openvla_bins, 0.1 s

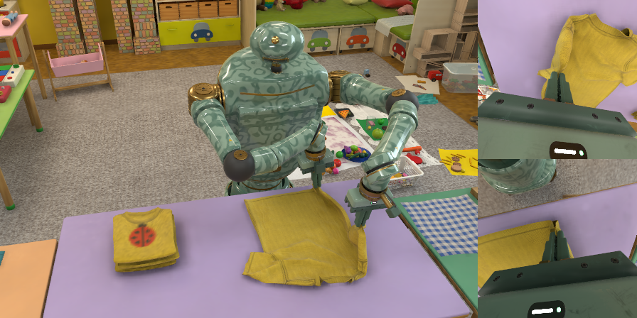R 269 84 1489, 14 80 58, 96 -25 11, 2. L 339 175 1209, -4 73 68, -98 11 -19, 3. Base. Camera 1683, -1 -83 -55

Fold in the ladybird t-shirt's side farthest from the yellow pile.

125 129 128 129 131 123 0 120 130 127 126 119 120 0 128 128 128
